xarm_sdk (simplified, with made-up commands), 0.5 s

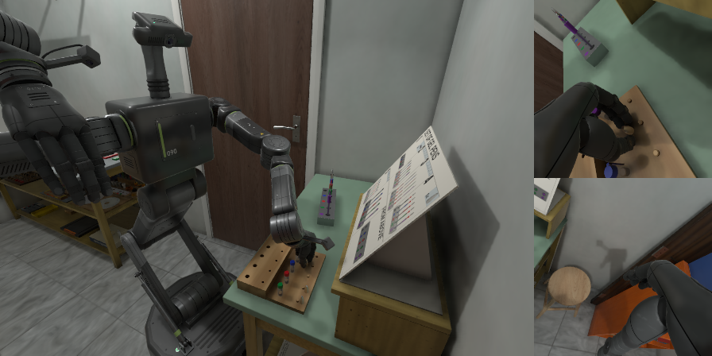R 370 -363 436, 0 0 -100, 100 0 0, 96, tips 15 -12 123, 21 106 124, 4 106 125, -13 107 122, -28 104 102. L 522 74 28, 0 3 -100, 13 -99 -3, 16, tips 15 -32 125, 23 -62 126, 7 -62 125, -10 -40 66, -21 -39 60. Base. Camera 797 -464 589, -56 72 -42, 79 61 -2
right.set_servo_cartesian([370.2, -363.1, 435.9, -179.8, -0.2, 90.0])
right.set_gripper_position(850)
right.move_thumb(14.9, -12.0, 123.1)
right.move_index(21.1, 105.7, 124.2)
right.move_middle(3.9, 106.3, 125.3)
right.move_ring(-12.5, 106.7, 121.6)
right.move_little(-28.2, 104.4, 102.2)
left.set_servo_cartesian([522.4, 74.3, 27.6, -178.3, -0.1, 7.4])
left.set_gripper_position(138)
left.move_thumb(14.5, -31.8, 124.6)
left.move_index(23.3, -62.5, 125.6)
left.move_middle(6.7, -62.4, 125.4)
left.move_ring(-9.7, -40.4, 65.7)
left.move_little(-21.2, -38.9, 59.7)
base.move(0.0, 0.0, 0.0)

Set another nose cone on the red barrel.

right.set_servo_cartesian([370.3, -363.1, 435.7, -179.9, -0.1, 90.0])
left.set_servo_cartesian([522.4, 74.5, 26.2, -178.2, 0.0, 7.4])
left.set_gripper_position(0)
left.move_thumb(14.8, -39.4, 124.8)
left.move_index(23.4, -54.6, 125.8)
left.move_middle(6.7, -54.5, 125.5)
left.move_ring(-9.7, -40.3, 65.8)
left.move_little(-21.0, -38.8, 59.6)
base.move(-0.1, -0.1, 0.0)
